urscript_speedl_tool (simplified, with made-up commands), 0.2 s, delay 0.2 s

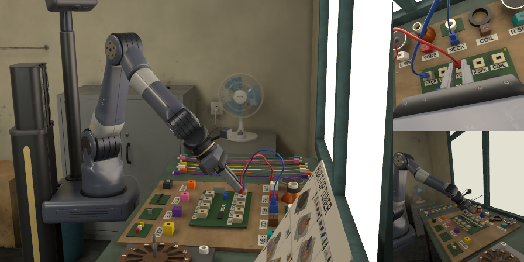R 103 453 1337, 64 76 -10, -15 0 -99, 15. Base. Camera 1317, 0 22 98, 100 2 0

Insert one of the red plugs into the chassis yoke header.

speedl(in_tool([-0.003, 0.000, 0.002, 0.00, 0.00, 0.00]), a=5)
rq_move(255)
set_base([0.000, 0.000, 0.00])
